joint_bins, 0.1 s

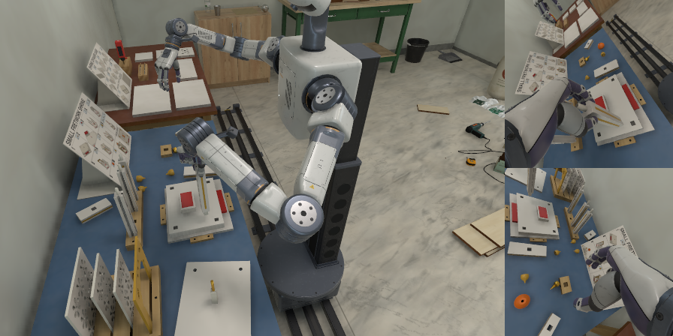R joints 41 71 -19 101 97 -83 -28, 500 -380 328, 0 0 -100, 65 76 0, 70, tips 16 4 125, 24 90 126, 6 89 125, -10 40 66, -22 39 60. L joints 52 50 -44 116 92 -80 -28, 454 148 264, 1 -1 -100, -13 99 -1, 20, tips 14 -31 123, 23 -66 125, 6 -66 125, -10 -43 56, -22 -42 51. Torso joints 765. Base. Camera 476 942 895, -18 -76 -63, -97 24 -1

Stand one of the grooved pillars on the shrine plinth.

128 128 128 128 128 128 128 186 128 128 128 128 128 128 128 128 128 128 128 128 128 128 128 125 131 129 131 131 128 122 13 128 128 128 128 128 128 128 128 128 128 128 128 128 128 128 128 128 128 128
